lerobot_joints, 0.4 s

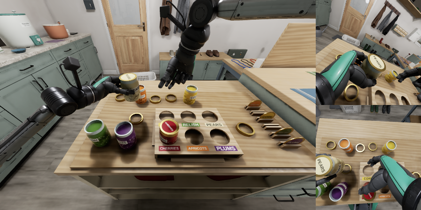R joints 138 34 -112 96 114 -69 91, 524 -29 229, -29 50 -81, 80 -34 -50, 88, tips 15 -5 125, 24 98 125, 7 98 126, -10 40 66, -22 39 60. L joints 31 54 -18 128 44 -44 95, 553 118 200, 33 -87 -38, -94 -35 -1, 65, tips 15 -8 124, 20 -88 125, 4 -88 125, -13 -87 122, -28 -84 109. Torso joints 183. Base. Head 0 30. Camera 180 0 434, 75 0 -67, 0 -100 0
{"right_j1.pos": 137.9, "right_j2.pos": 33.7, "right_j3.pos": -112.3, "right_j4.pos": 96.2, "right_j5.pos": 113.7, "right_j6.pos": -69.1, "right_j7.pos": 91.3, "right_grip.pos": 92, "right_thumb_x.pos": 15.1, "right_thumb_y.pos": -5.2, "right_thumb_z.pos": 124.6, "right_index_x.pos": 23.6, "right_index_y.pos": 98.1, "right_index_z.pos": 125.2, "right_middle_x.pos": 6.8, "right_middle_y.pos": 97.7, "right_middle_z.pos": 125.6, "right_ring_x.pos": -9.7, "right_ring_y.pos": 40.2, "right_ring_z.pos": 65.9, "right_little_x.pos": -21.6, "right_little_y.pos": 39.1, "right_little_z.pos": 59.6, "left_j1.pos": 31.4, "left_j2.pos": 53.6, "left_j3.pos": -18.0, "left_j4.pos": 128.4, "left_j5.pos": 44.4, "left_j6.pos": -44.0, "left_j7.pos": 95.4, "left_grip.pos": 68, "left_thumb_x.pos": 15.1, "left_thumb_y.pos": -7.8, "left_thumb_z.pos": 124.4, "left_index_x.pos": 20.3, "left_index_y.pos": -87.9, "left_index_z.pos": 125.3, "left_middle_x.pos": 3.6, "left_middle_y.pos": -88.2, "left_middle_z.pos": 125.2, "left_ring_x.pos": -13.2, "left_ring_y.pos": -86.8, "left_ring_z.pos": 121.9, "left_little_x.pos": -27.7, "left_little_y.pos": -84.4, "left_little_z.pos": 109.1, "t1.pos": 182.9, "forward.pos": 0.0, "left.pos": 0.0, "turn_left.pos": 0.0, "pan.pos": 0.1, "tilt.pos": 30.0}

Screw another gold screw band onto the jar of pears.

{"right_j1.pos": 133.2, "right_j2.pos": 21.0, "right_j3.pos": -111.8, "right_j4.pos": 94.0, "right_j5.pos": 101.5, "right_j6.pos": -58.2, "right_j7.pos": 75.5, "right_grip.pos": 91, "right_thumb_x.pos": 15.2, "right_thumb_y.pos": -4.3, "right_thumb_z.pos": 124.6, "right_index_x.pos": 23.5, "right_index_y.pos": 97.5, "right_index_z.pos": 125.2, "right_middle_x.pos": 6.8, "right_middle_y.pos": 97.6, "right_middle_z.pos": 125.6, "right_ring_x.pos": -9.7, "right_ring_y.pos": 40.1, "right_ring_z.pos": 65.1, "right_little_x.pos": -21.4, "right_little_y.pos": 39.1, "right_little_z.pos": 59.7, "left_j1.pos": 21.4, "left_j2.pos": 60.7, "left_j3.pos": -5.6, "left_j4.pos": 126.0, "left_j5.pos": 43.7, "left_j6.pos": -41.1, "left_j7.pos": 99.0, "left_grip.pos": 53, "left_thumb_x.pos": 17.1, "left_thumb_y.pos": -39.9, "left_thumb_z.pos": 119.3, "left_index_x.pos": 20.1, "left_index_y.pos": -70.8, "left_index_z.pos": 124.5, "left_middle_x.pos": 3.9, "left_middle_y.pos": -78.3, "left_middle_z.pos": 124.1, "left_ring_x.pos": -11.8, "left_ring_y.pos": -82.1, "left_ring_z.pos": 121.7, "left_little_x.pos": -27.8, "left_little_y.pos": -84.5, "left_little_z.pos": 109.1, "t1.pos": 183.0, "forward.pos": 0.0, "left.pos": 0.0, "turn_left.pos": 0.0, "pan.pos": 0.1, "tilt.pos": 30.0}
